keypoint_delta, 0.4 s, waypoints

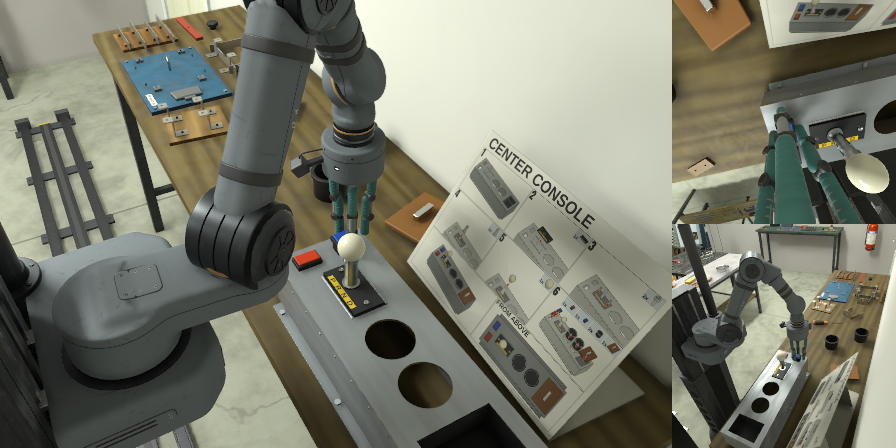R 24 699 790, 0 100 1, 85 0 -52, 35. Base. Camera 831, 0 65 76, 100 1 0

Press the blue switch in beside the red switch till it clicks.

R500514500507499495492499504 B500500500
